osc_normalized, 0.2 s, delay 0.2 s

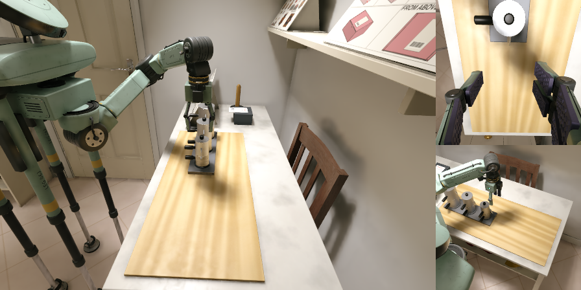R 638 58 248, 0 0 -100, 99 15 0, 66. Base. Camera 809 -613 584, -13 85 -52, 99 17 3

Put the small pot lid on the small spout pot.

[0.009, -0.080, -0.046, 0.000, 0.000, 0.000, -0.16, 0.000, 0.000, 0.000]
